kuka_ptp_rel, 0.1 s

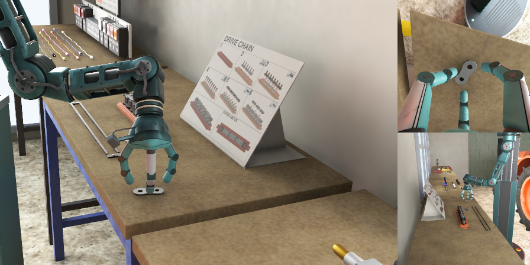R joints 94 15 88 -38 -90 -110, -14 -395 29, 0 0 -100, 98 20 1, 62, tips 0 -24 153, 40 23 153, -41 23 152. Torso joints 743. Base. Camera -1065 -529 551, 94 2 -35, 4 -100 4

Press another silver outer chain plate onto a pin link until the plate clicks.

GRIP(60.8)
